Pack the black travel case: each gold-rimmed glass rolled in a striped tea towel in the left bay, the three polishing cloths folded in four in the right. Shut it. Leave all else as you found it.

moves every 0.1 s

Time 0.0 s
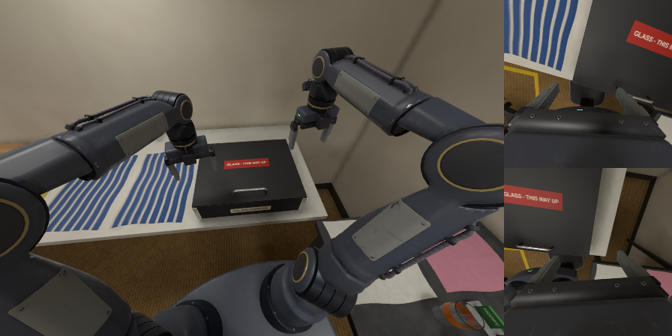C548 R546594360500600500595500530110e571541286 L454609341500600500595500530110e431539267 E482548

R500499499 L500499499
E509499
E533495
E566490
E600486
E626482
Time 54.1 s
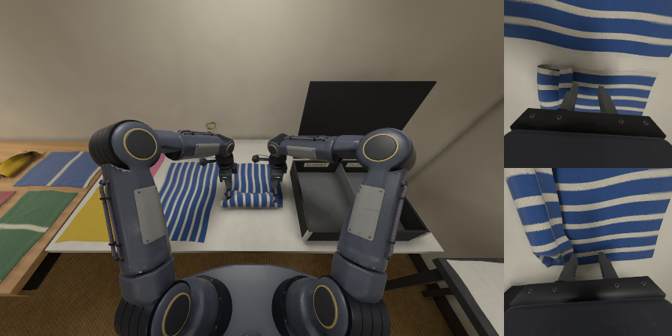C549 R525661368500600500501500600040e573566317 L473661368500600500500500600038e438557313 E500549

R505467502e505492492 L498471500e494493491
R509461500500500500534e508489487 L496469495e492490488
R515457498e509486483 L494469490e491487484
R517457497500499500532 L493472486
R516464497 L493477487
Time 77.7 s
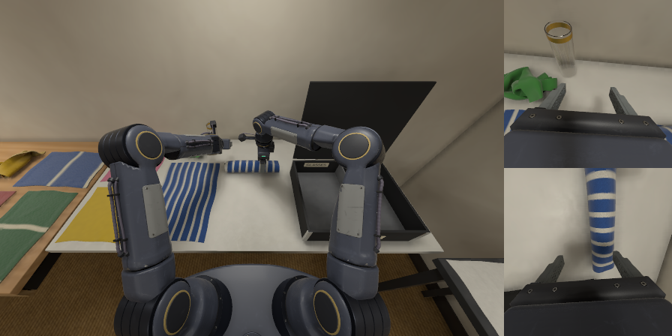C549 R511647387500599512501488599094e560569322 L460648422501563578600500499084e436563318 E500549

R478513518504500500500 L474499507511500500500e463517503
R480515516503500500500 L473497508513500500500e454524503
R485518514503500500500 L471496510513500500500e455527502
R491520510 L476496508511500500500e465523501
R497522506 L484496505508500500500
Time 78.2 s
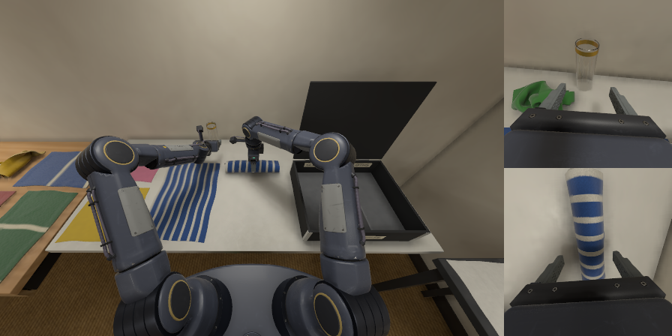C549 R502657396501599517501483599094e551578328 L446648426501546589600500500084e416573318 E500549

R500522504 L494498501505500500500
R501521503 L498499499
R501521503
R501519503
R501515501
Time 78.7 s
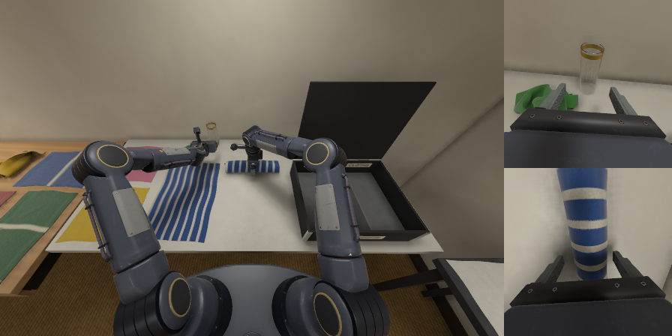C549 R501667398501599517501483599094e549584331 L443648427501542591600499500084e413576318 E500549

R501510501
hold
hold
hold
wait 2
L501498499
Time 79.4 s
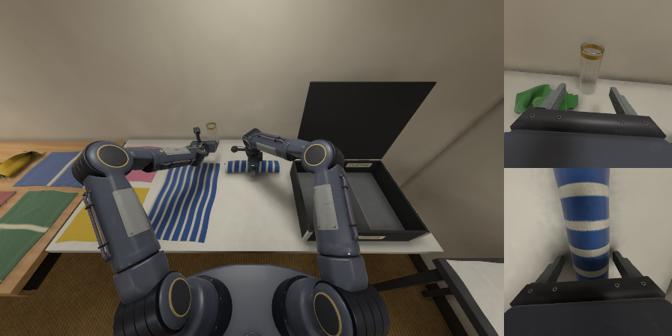C549 R502671398501599517501483599094e549586332 L443648427501542591600499500084e413576318 E500549

R501499498
L501499499
R501499499
hold
R500499499500500500496
R500499500
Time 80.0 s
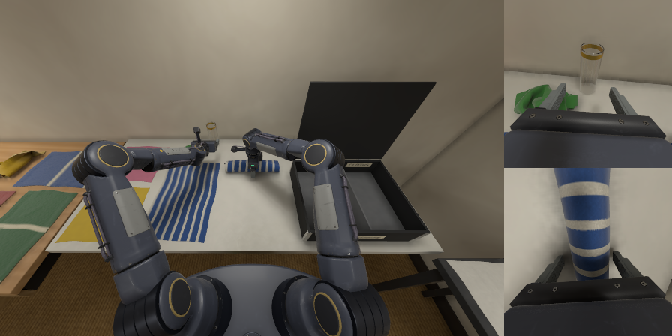C549 R502671398501599517501483599094e549586332 L444647427501542591600499500084e413576318 E500549

hold
R501499500500500500496
hold
R501499499501500501496
hold
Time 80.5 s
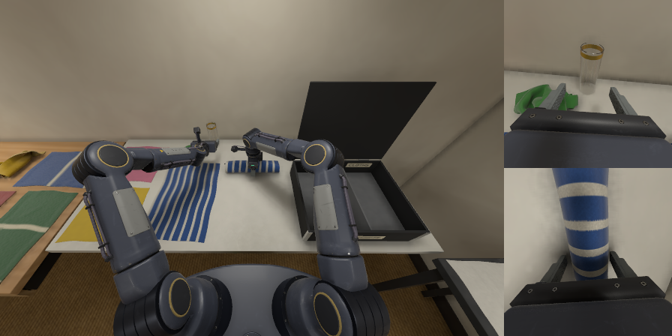C549 R502671399500598517501483598082e549586332 L444647427501542591600499500084e413576318 E500549

R501499499500500500496
hold
R500500499500500500496
hold
R501499499500500500496
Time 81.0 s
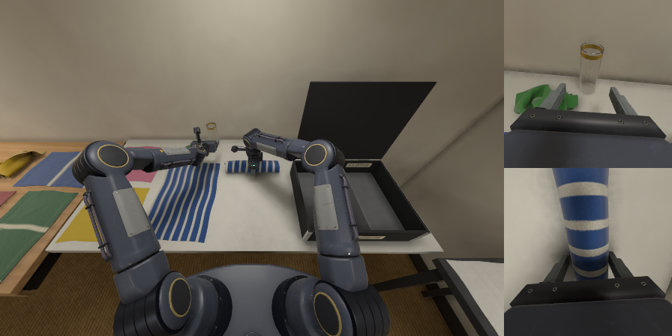C549 R502671399500598517501483598074e549586332 L444647427501542591600499500084e413576318 E500549

hold
hold
R500499499
hold
hold
hold
R501499499500500500496
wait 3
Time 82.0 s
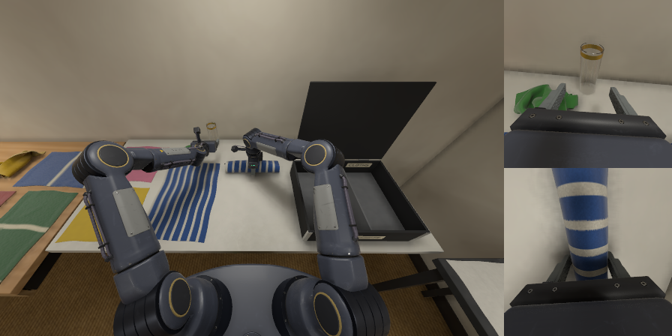C549 R502671399500599517501483599066e549586332 L444647427501542591600499500084e413576318 E500549

R500499499500500500496
hold
R501500499500499500496
R501500499
R501499499500500500496
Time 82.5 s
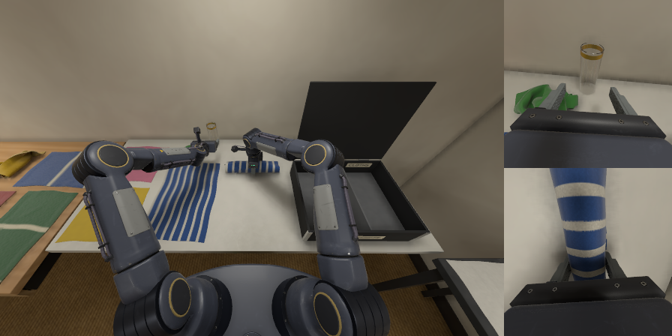C549 R502671399500599517500483599059e549586332 L444647427501542591600499500084e413576318 E500549

hold
R501500499500500500496
hold
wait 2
R500496498e502503501
R500492497499500500500
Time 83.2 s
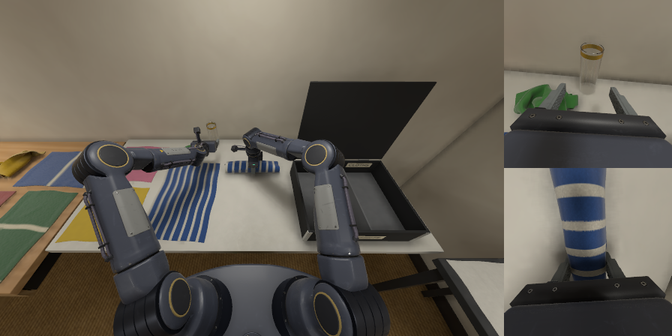C549 R502670399500599517500483599056e549586332 L444647427501542591600499500084e413576318 E500549

R501486497498500500506
R501481497497500500500 L501498499
R500477495496501500500
R501475494495501500500
R503471491494502501500
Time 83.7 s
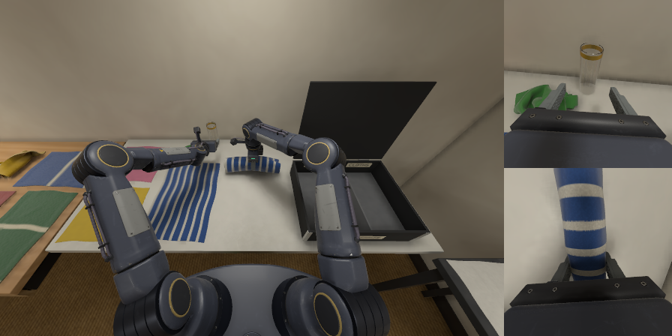C549 R502660396500600509501491600056e549584331 L444647427501542591600499499084e413576318 E500549

R506467487494504501500
R507463482493507501500
R508462479493508500500
R510463478493510500500
R512466478493511501500
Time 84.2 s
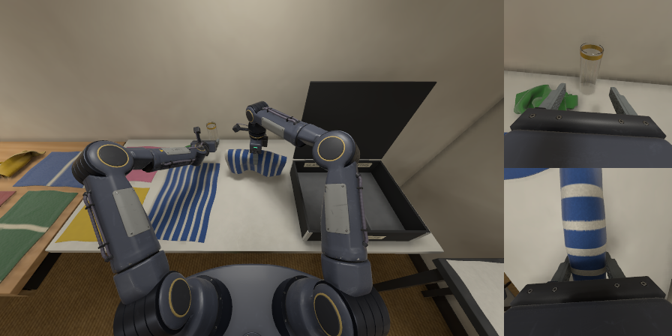C549 R506641387499600497516503599056e552575326 L444647427501542591600499500084e413576318 E500549

R515474477494513502500
R518482477495514501500
R520488477496516501500
R520491477497517501500
R521493477498518501500e525486484
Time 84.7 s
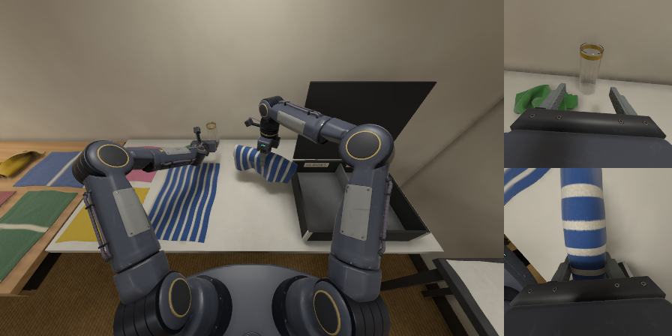C549 R515633375495599491543511590056e562565318 L444647427501542591600499499084e413576318 E500549

R521492478498517502500
R520492477498517502500
R520492477497517501500
R520493478497517501500
R522493479498518501500
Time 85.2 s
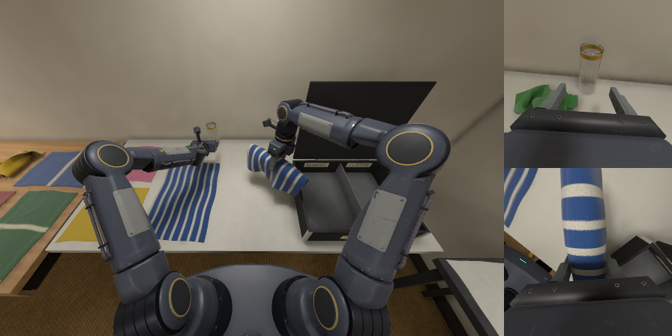C549 R524630365490599489566515574056e574557307 L444647427501542591600499499084e413576318 E500549

R525494480498518501500
R528495483498517501500
R531497487499517501500
R534498489500517501500
R537498489500517501500
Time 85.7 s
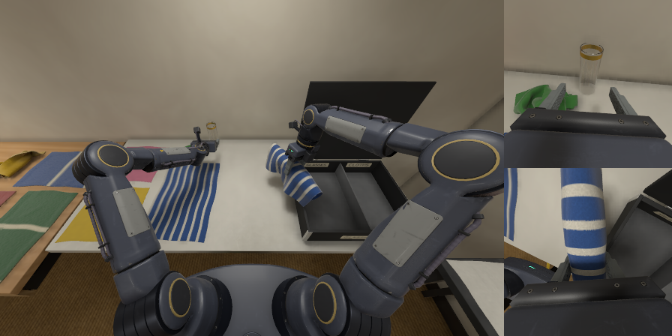C549 R540628357484598492586518549056e582550293 L444647427501542591600500499084e413576318 E500549

R537499490499517501500
R535499491499517501500
R536499491499518501500
R536499490500517501500
R537501491500516500500
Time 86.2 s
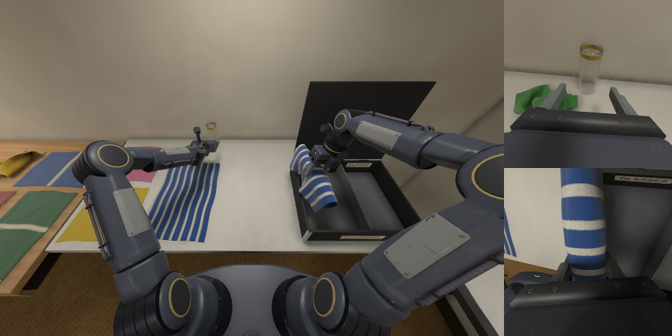C549 R561629352480598497597520516056e586546281 L444647427501542591600500499084e413576318 E500549

R536506492500513500500
R534510495500510500500
R532514496500508500500
R529516497500506500500
R522513498
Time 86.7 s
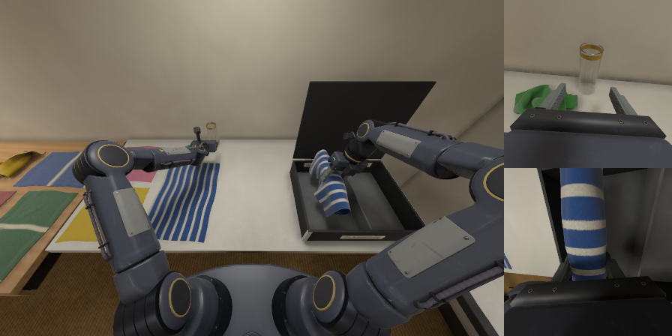C549 R576635350479598500598521501056e589546278 L444647427501542591600500499084e413576318 E500549

R514508499500502500500
R506503499
hold
hold
R500498499
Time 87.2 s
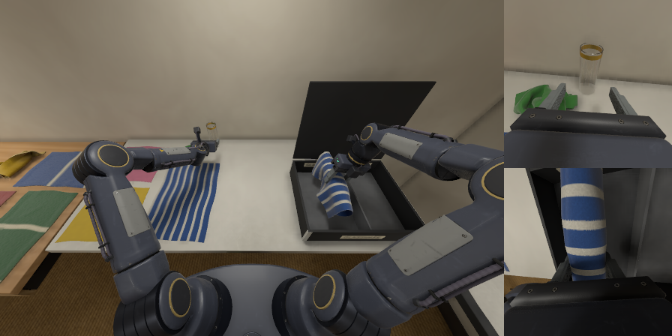C549 R580637350479598500598521499056e590547278 L444647427501542591600500500084e413576318 E500549

hold
hold
R499498499
hold
hold
hold
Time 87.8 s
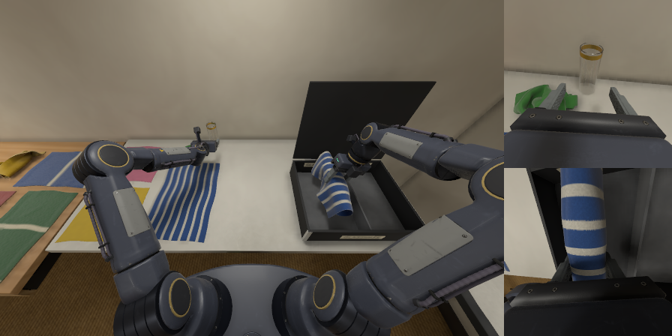C549 R580637350479598500598521499056e590547278 L444647427501542591600500500084e413576318 E500549

hold
hold
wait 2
R504505499
R508512499
R513519498
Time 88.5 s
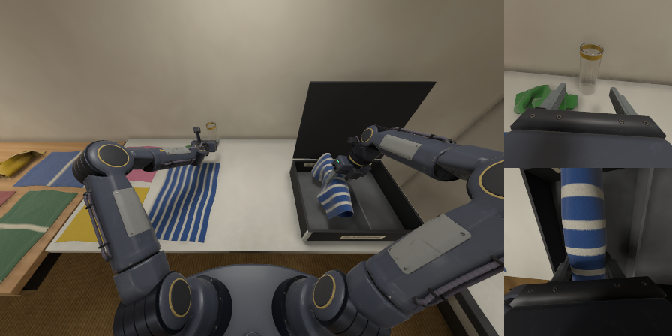C549 R582641350479598500598521499057e590548279 L444647427501542591600500500084e413576318 E500549

R516524497
R514525497
R510525498e511512509
R504523499
R498521499
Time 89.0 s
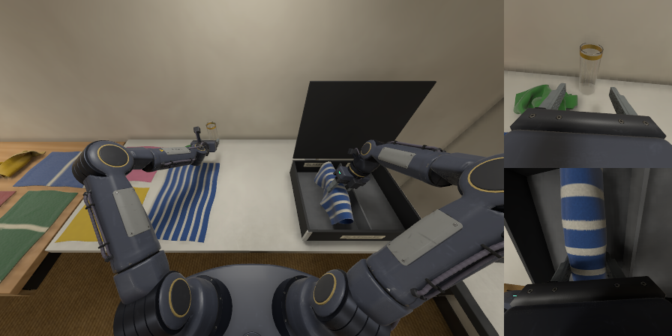C549 R588653349479598500598521499057e595553283 L444647427501542591600500500084e413576318 E500549

R491517499
R486515499
R483513499
R482511499
R481510499
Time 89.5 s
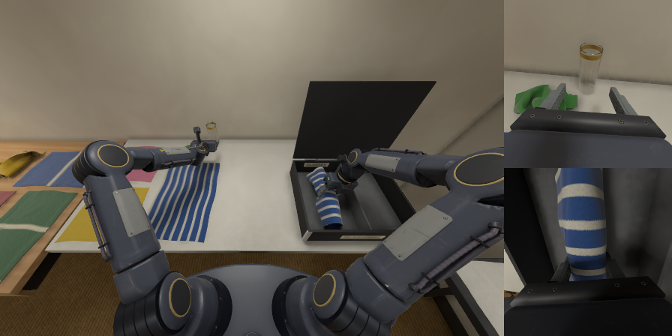C549 R580662349479598500598521499057e595555288 L444647427501542591600500500084e413576318 E500549

R481509499
R480507499
R480505499
R480504499
R483505499
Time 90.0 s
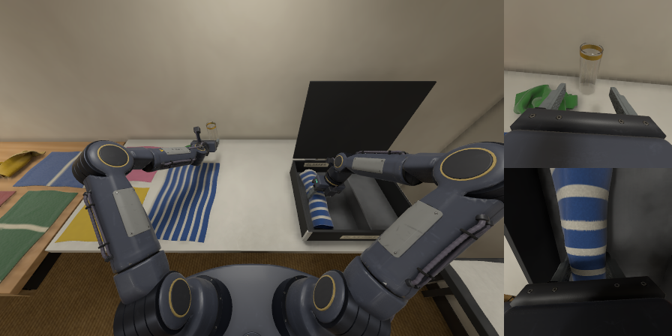C549 R569666349479598500598521499057e593556292 L444647427501542591600500500084e413576318 E500549

R488505499
R493504499
R497504499
R499504499
R499503499
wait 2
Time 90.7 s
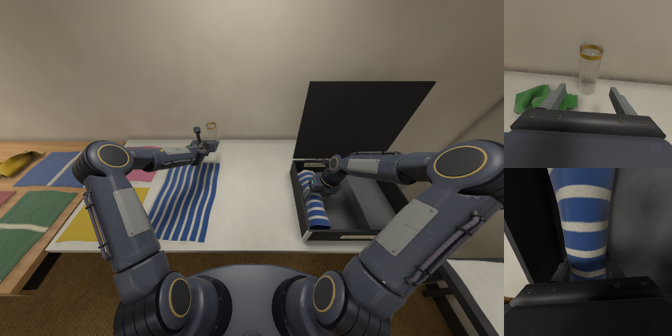C549 R567668350480598500598520499056e592556294 L444647427501542591600500500084e413576318 E500549

R499501498
R499500498500500500510
R499500499500500500506
hold
hold
hold
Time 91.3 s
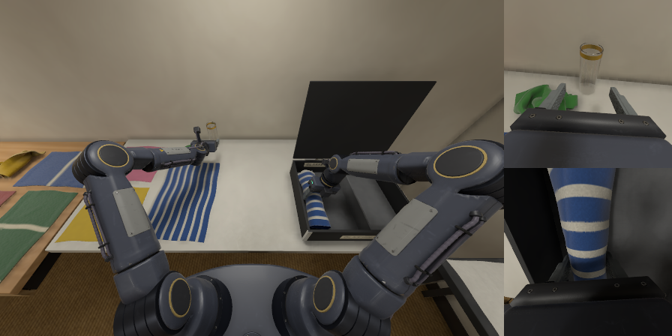C549 R567668350480598500598520499062e592556294 L444647427501542591600500500084e413576318 E500549

hold
R500499499500500500508
hold
hold
hold
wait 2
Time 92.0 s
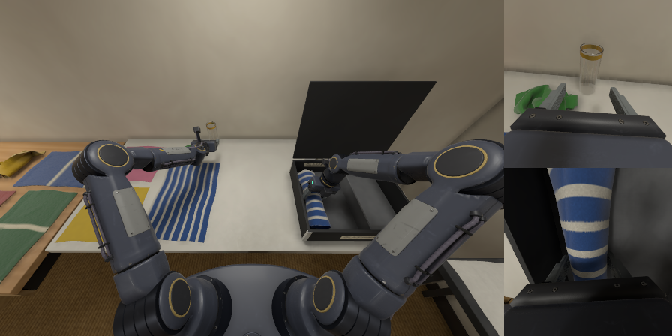C549 R567668350480598500598520499070e592556294 L444647427501542591600500500084e413576318 E500549

R500499499500500500507
hold
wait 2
R501495499
R502490499
R503483499
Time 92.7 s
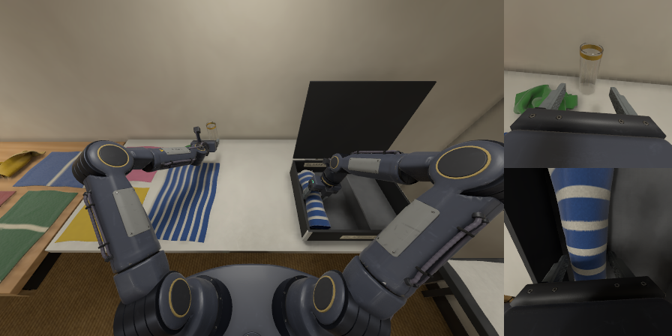C549 R567666349480598500598520499077e592555293 L444647427501542591600500500084e413576318 E500549

R505477499
R506473499
R505470499 L500500500
R501467499 L500501503
R497466499500499500500 L500503507
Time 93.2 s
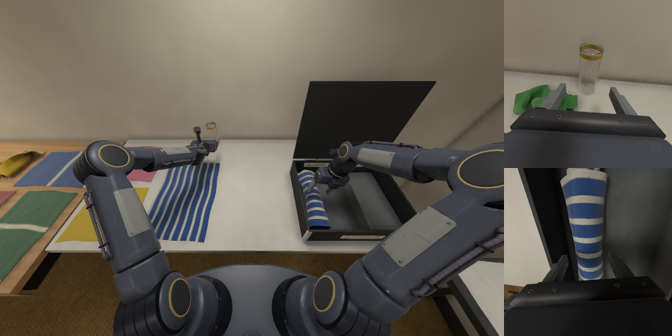C549 R569651349480598500598520499077e590550285 L444647428501542591600500500084e413576319 E500549

R491469497501495500500 L500506513
R487474495501492499495 L500509519
R484483493501488499500 L500510523
R483492491501484499500 L500510524
R483497490502482498500 L500511525
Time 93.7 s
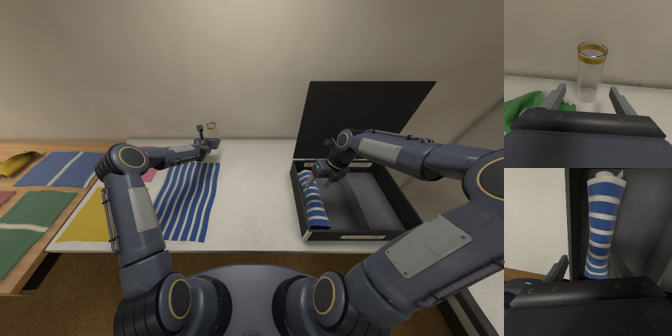C549 R564640348481598499597519514077e587546279 L444652437501542591600499499084e417584325 E500549

R483498490502482498496 L500511524
R483497490502482498500 L500510523
R483497490502482498496 L499510522
R483498490502483498500 L500507516
R483498490501482498496 L500504510
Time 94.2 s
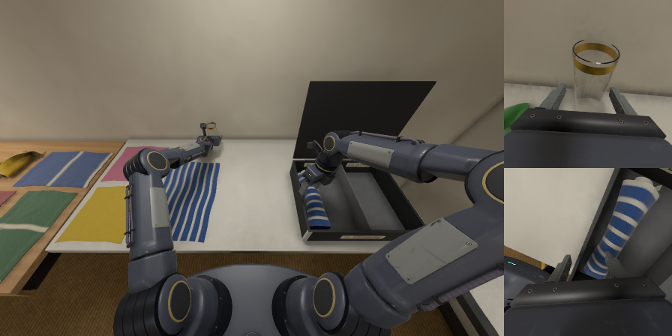C549 R555639343485599497588514546064e585544278 L444658450501542591600500500084e425594332 E500549

R483497490501482499500 L500500504
R483498490502482499496
R483498490502482498500
R483498490502483498497
R482497491502483498500
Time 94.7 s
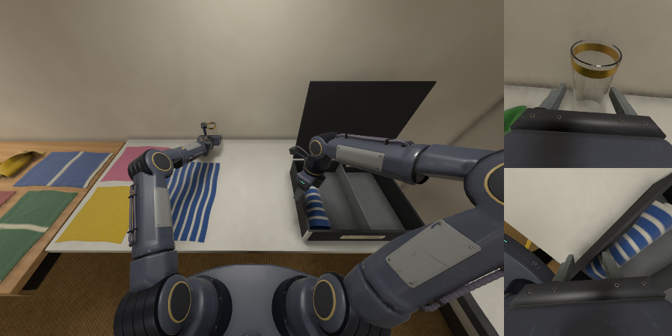C549 R546639338490599496569510572053e583544278 L444659452501542591600500499084e426595332 E500549

R483497491502482498497e500501504 L500499499
R483498490502482498500
R484498491502482498497
R482497490502482498500
R483498490501482499497
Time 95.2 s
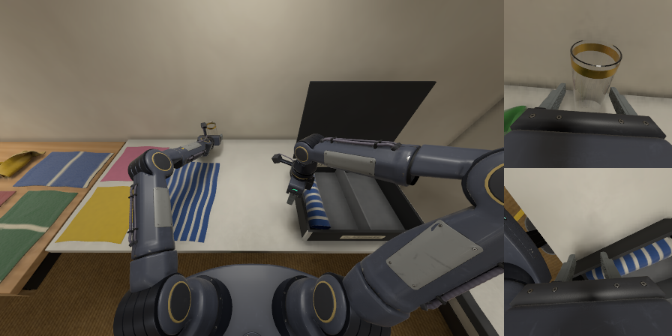C549 R536637333496600497539504592047e582544280 L444659452501542591600500500084e426595332 E500549

R483498491502482499500
R483498491502482498497
R483497491502483498500
R485498492501485498500
R489498494501488499500
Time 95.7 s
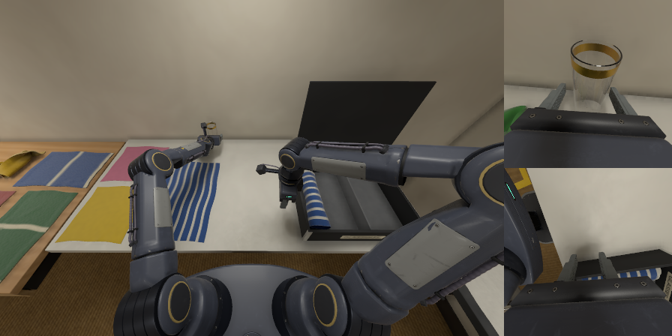C549 R527637329500600499508501600041e580544282 L444659452501542591600500500084e426595332 E500549

R493499495501492500500
R497499497
hold
R500499499500500500500
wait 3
R500500499
hold
hold
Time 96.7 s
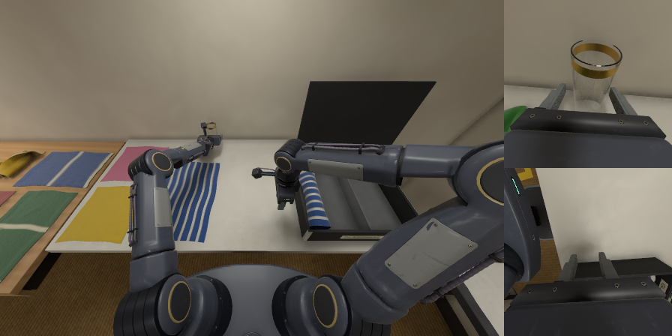C549 R525636328500600500501500600041e579544283 L444659452501542591600500500084e426595332 E500549

R501500499
hold
hold
L501499499500500500497
Le506498501
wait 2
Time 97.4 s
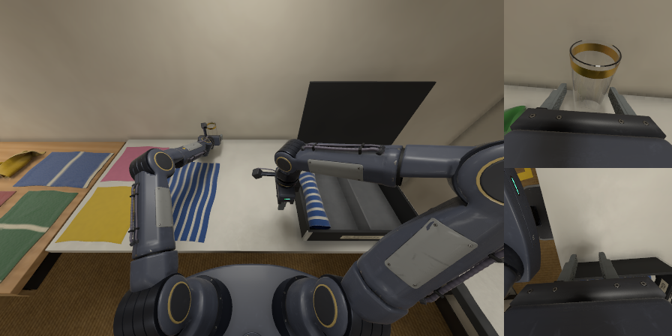C549 R525637328500600500501500600041e579544283 L444659452501542591600500500081e427595333 E500549

L500499499500500500497
hold
L500499498500500501497
hold
L501499499500500500497
